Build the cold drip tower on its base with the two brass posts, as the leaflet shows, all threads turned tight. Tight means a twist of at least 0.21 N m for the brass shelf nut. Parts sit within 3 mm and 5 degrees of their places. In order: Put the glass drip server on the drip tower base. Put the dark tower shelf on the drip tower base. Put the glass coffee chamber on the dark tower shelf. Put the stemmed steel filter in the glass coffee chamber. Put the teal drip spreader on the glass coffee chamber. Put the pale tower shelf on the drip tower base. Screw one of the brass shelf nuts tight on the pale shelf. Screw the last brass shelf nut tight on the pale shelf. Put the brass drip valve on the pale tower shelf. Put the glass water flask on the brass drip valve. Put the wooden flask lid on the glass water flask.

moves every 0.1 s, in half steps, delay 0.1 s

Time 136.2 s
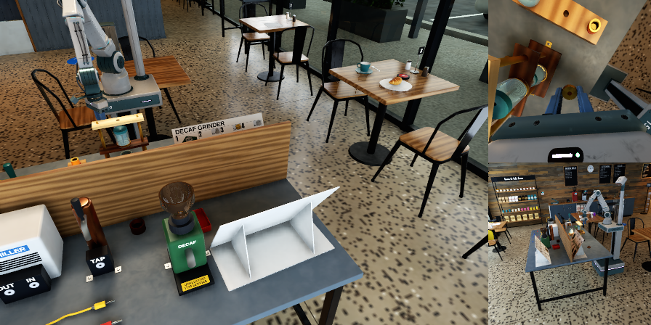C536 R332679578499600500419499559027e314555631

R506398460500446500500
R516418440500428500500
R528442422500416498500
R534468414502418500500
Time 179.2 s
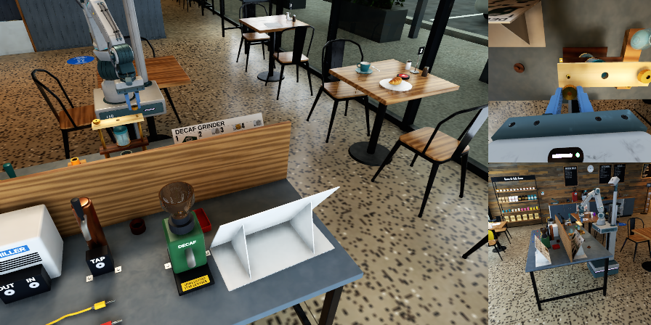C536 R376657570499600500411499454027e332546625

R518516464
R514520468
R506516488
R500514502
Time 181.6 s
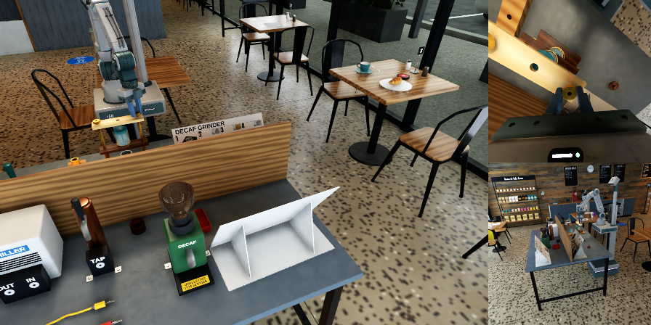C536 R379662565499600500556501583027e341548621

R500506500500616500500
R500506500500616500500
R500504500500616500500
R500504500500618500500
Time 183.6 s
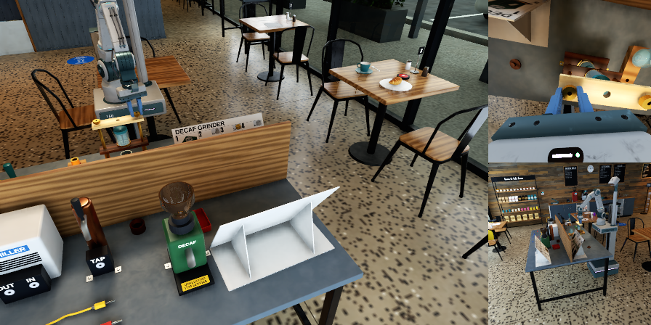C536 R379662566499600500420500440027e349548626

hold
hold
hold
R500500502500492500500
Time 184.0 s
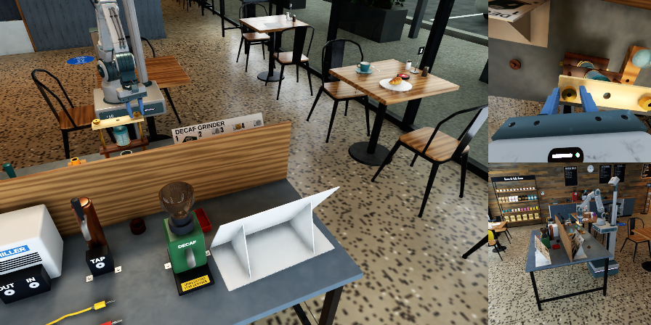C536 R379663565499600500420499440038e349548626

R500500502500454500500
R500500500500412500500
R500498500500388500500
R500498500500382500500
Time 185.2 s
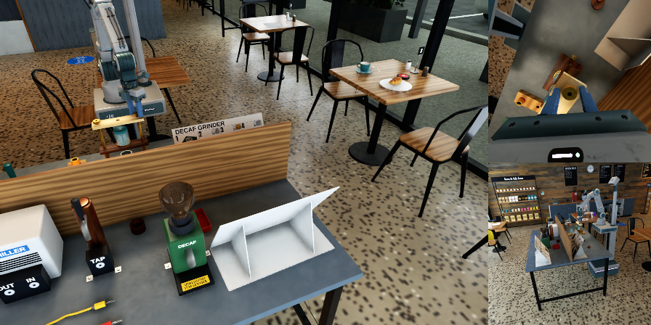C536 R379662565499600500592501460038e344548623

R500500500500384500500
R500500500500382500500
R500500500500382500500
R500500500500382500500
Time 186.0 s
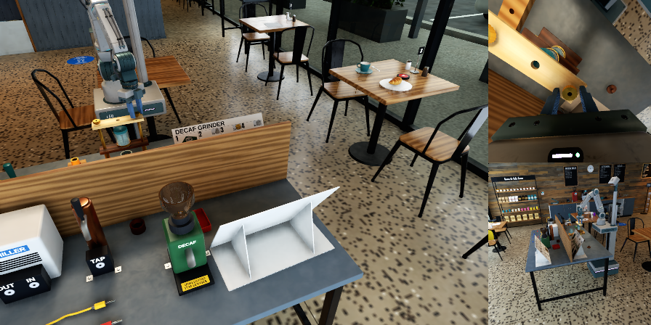C536 R379662565499600500531500595038e340548621

R500500500500382500500
R500500500500384500500
R498500500500384500500
R498500500500382500500
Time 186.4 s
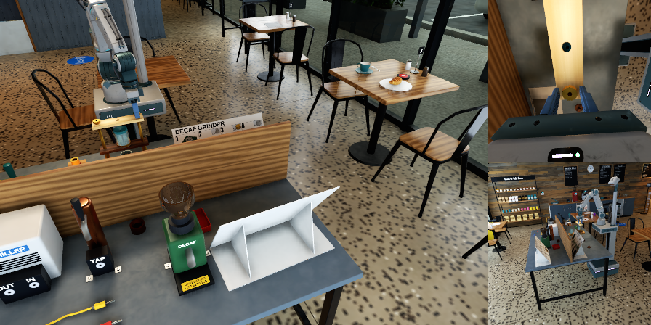C536 R379662565499600500451500587038e338548619

R500500500500382500500
R502500500500382500500
R500500500500382500500
R500500500500382498500
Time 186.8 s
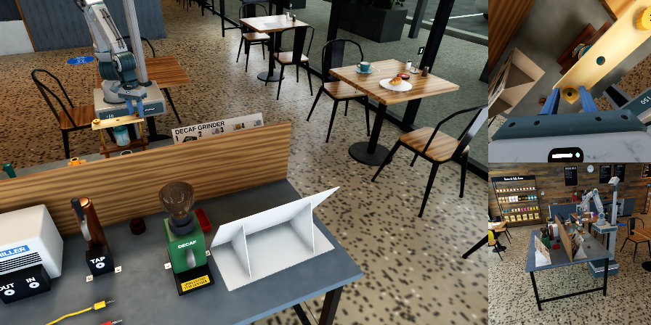C536 R379662565499600500402499521038e336549617

R500500500500382498500
R500500500500390500500
R500500500500428500500
hold
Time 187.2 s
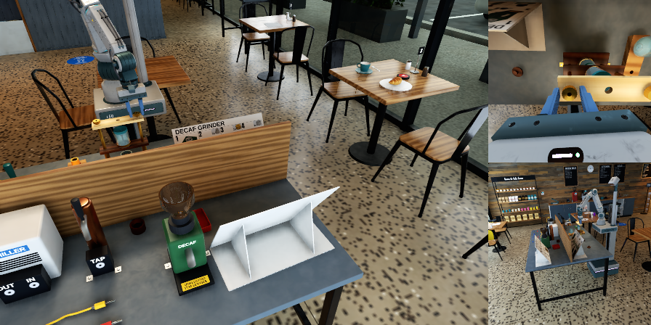C536 R379662565499600500416499446038e332549615

hold
R500500500500500500462
hold
hold
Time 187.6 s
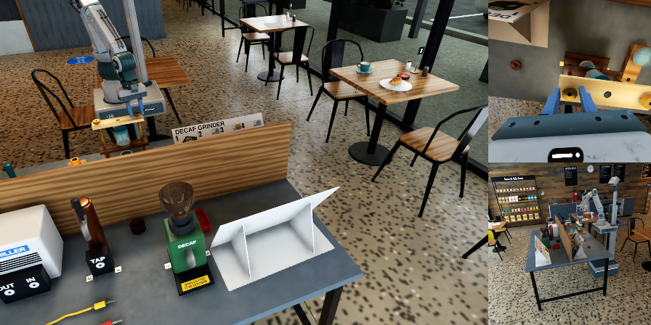C536 R379662565499600500419500441028e332549615

hold
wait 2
R498500500500548500500
R498500500500594500500
R498500500500616500500
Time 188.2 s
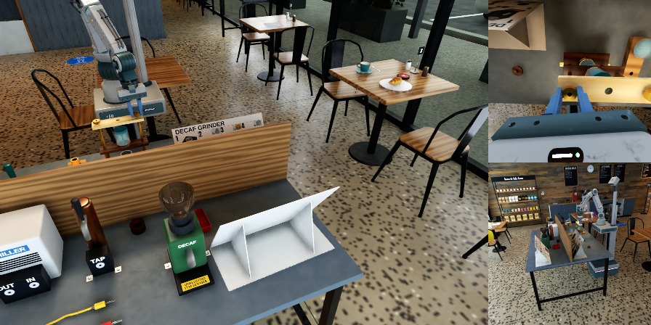C536 R379662565499600500409499459027e332549615

R500500500500618500500
R500500500500618500500
R500500500500618500500
R500500500500618500500
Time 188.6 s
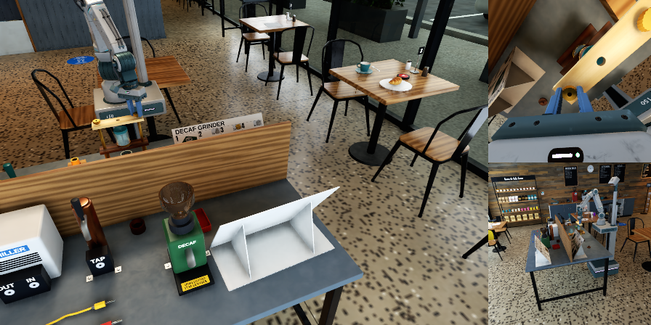C536 R379662565500600500408500540027e336548618

R500500500500618500500
R500500500500618500500
R500500500500618500500
R500500500500618500500
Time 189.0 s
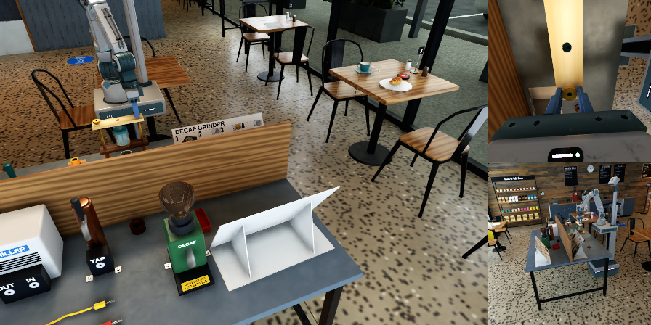C536 R379663565499600500469500595027e338548620

R500500500500618500500
R500500500500618500500
R500500500500618500500
R500500498500618500500
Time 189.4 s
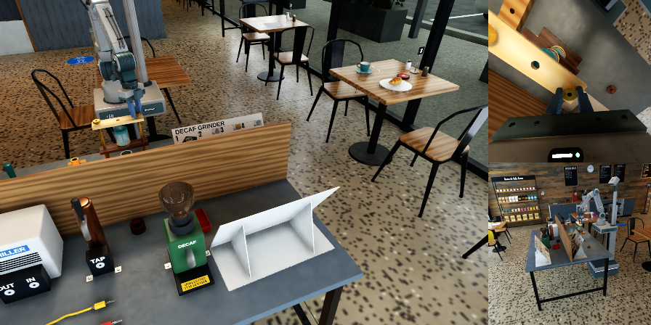C536 R379663565499600500549501587027e341548621

R500500498500616500500
R500500498500618500500
R500500498500618500500
R500500498500618500500
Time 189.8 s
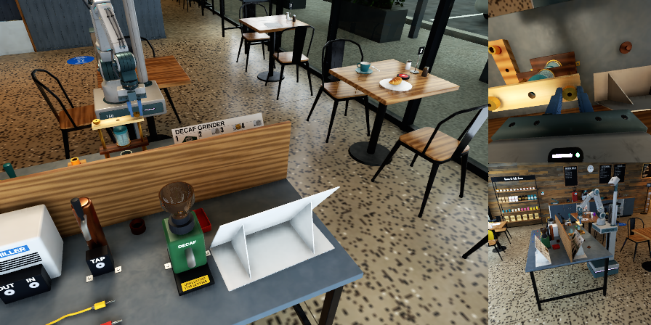C536 R379663566499600500598501522027e343548622

R500500498500618500500
R500498498500618500500
R500498498500618500500
R500498498500618500500
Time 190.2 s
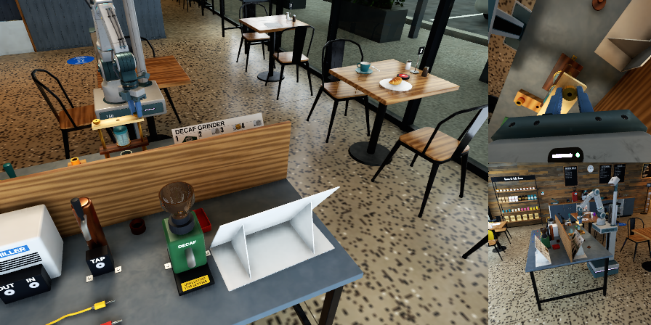C536 R379663566499600500582501443027e345548623

R500498498500618500500
R500498498500618500500
R498498498500618500500
R498498498500618500500
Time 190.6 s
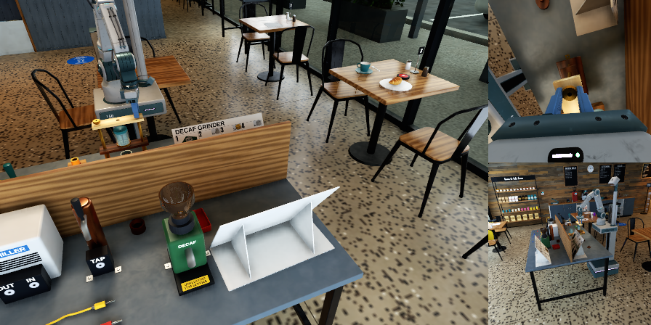C536 R379663565499600500512500401027e347548624

R498498498500618500500
R498498500498618500500e502500504
R500498500498610500500
R500498500500572500500
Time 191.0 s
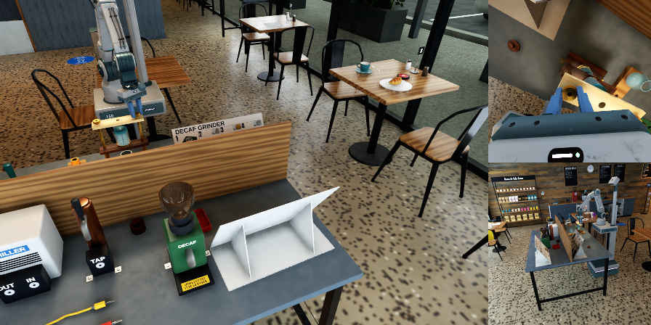C536 R379663565499600500435500424027e348548625

hold
hold
R500498500500500500500
R500498500500500500511
hold
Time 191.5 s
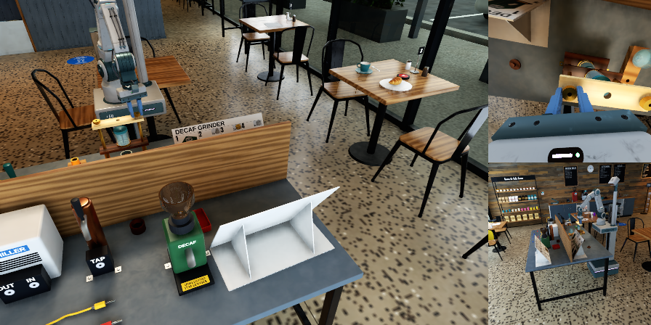C536 R379663565499600500420500440027e348548625

hold
R498500500
R498500500500492500500
R500500500500456500500
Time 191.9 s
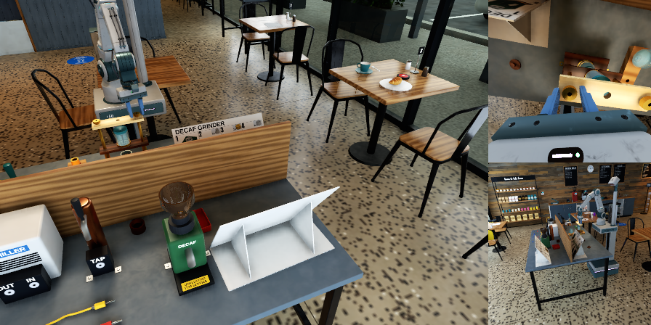C536 R379662565499600500420499440038e348548625

R500500500500416500500
R500500500500394500500
R500500500500390500500
R500500500500390500500
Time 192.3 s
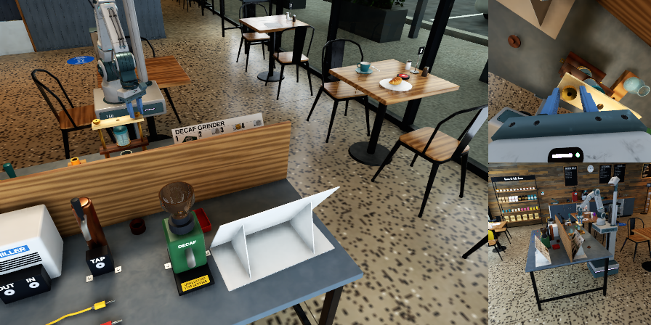C536 R379662565499600500458500409038e347548625

R500500500500390500500
R498500500500390500500
R498500500500388500500
R500500500500388500500
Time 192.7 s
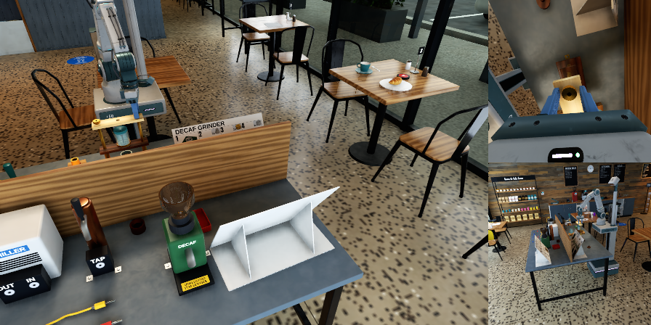C536 R379663565499600500534500406038e346548624

R502500500500390500500
R500500500500390500500
R498500500500390500500
R498500500500390500500
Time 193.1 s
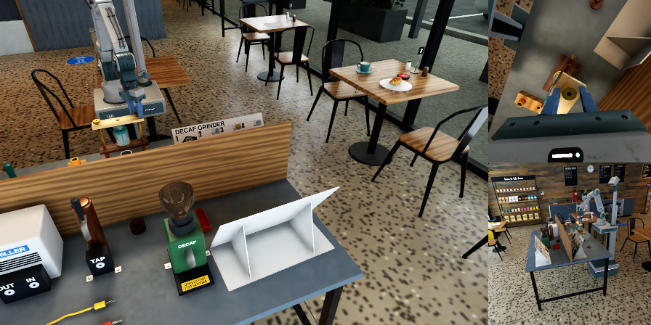C536 R379663565499600500590500457038e344548623

R500500500500388500500
R500500500500388502500
R500500500500390502500
R500500500500390500500
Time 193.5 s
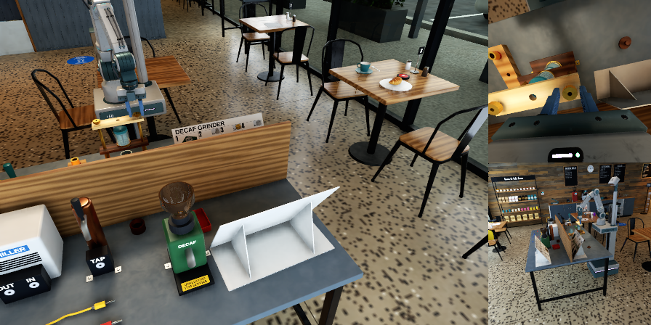C536 R379663565499600500594501534038e342548622

R500500500500390500500
R500498500500388500500
R500498500500388500500
R500500500500390500500
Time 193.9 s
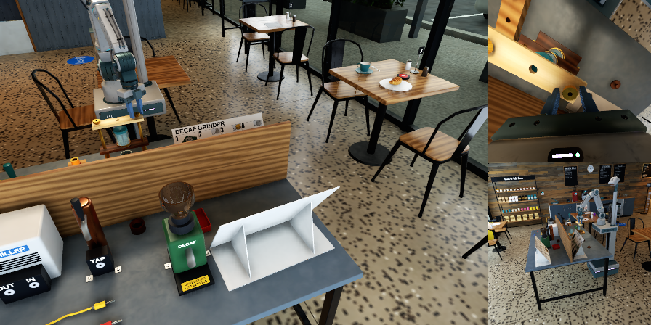C536 R379663565499600500542501591038e341548621

R500500500500390500500
R500500500500390500500
R500500500500390500500
R498500500500388500500
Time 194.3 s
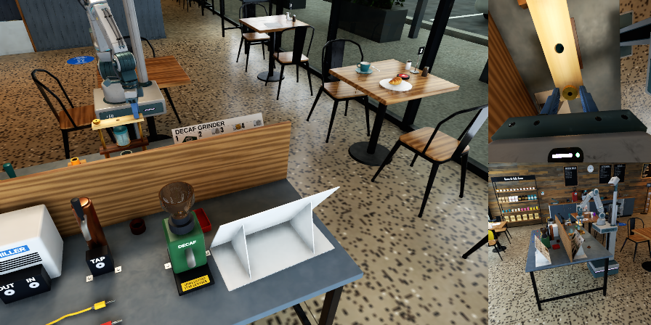C536 R379662565499600500466500594038e339548620

R500500500500388500500
R500500500500390500500
R500500500500390500500
R498500500500390500500
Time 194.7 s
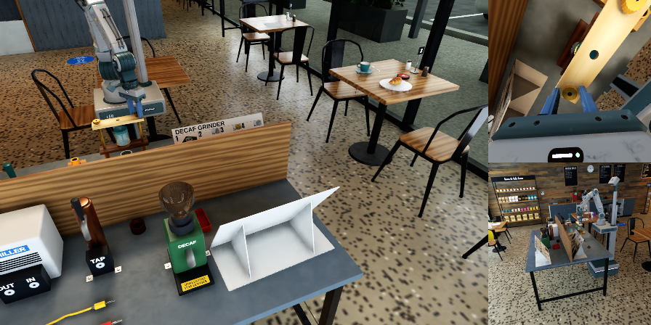C536 R379662565499600500409499542038e336548618

R500500500500390500500e480504488
R500500500500388500500
R500500500500396498500
R500500500500434498500
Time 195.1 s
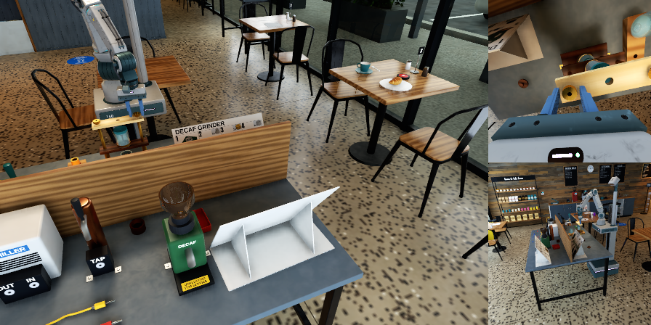C536 R379662565499600500406499465038e333549616

R500500500500474500500
R500500500
R500500500500500500462
hold
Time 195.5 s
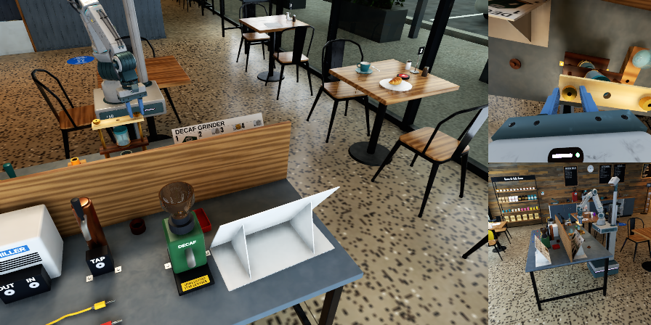C536 R379663565499600500421499439038e331550615

hold
hold
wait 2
R498500500500544500500
R498500500500588500500
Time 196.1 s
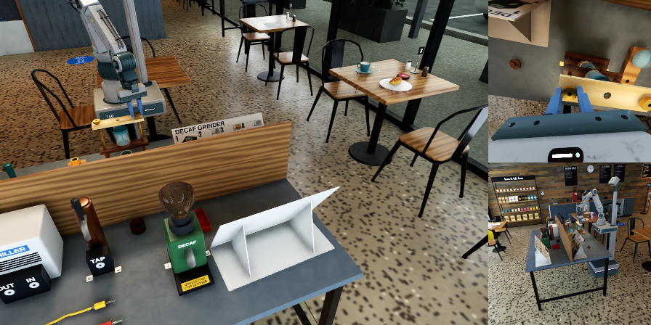C536 R379663565499600500419499441027e331549615

R498500500500610500500
R500500500500610500500
R500500500500610500500
R500500500500612500500
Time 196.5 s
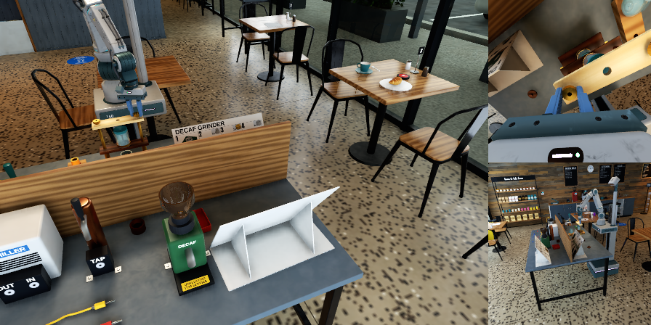C536 R379663565499600500401499513027e334549617

R500500500500612500500
R500500500500610500500
R500500500500610500500
R500500500500610500500
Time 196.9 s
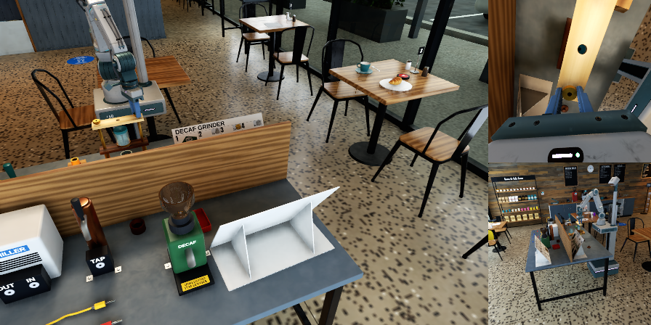C536 R379663565499600500439500579027e337548619

R500500500500610500500
R500500500500612500500
R500500500500612500500
R500500500500610500500
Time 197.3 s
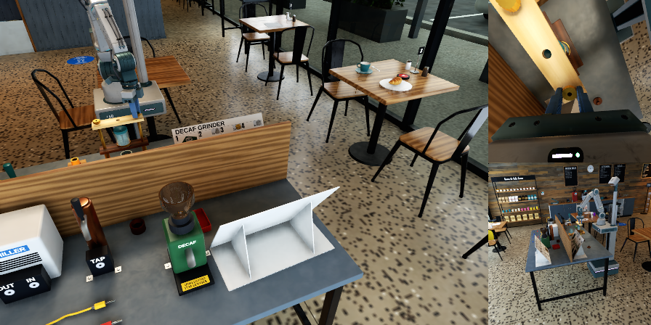C536 R379663565499600500513500599027e340548620

R500500498500610500500
R500500498500612500500
R500500498500612500500
R500500498500610500500
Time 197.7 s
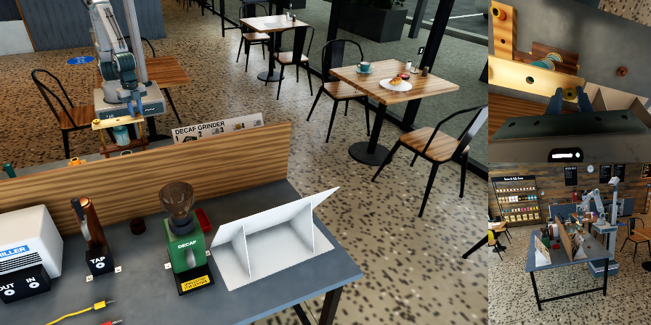C536 R379663566499600500579501561027e342548622

R500500498500610500500
R500500498500612500500
R500500498500612500500
R500500498500610500500
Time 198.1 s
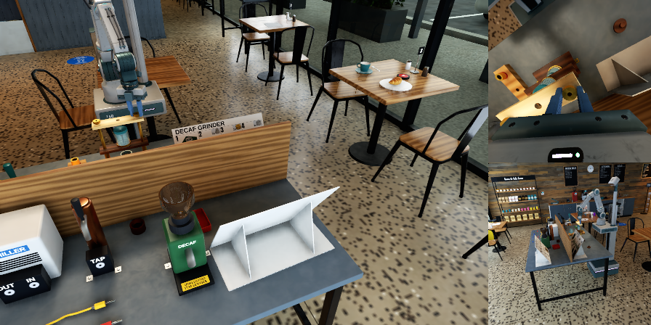C536 R379663566499600500599501487027e343548623

R500500498500610500500
R500500498500610500500
R498500498500612500500
R498500498500612500500
